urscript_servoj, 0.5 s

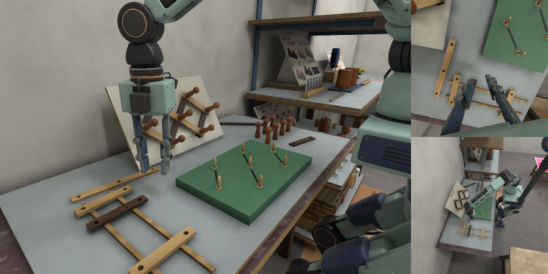R joints -62 49 -24 80 22 56 92, 426 429 828, 0 -1 -100, -85 -53 1, 36. Torso joints 291. Base. Camera 25 705 1073, 63 -69 -36, -74 -67 0
servoj([-1.0882, 0.8523, -0.4182, 1.3991, 0.3770, 0.9760, 1.5992])
rq_move(189)
set_torso([0.291])
set_base([0.000, 0.000, 0.0000])

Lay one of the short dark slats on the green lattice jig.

servoj([-1.1310, 1.0277, -0.4826, 1.1192, 0.4610, 1.0933, 2.0386])
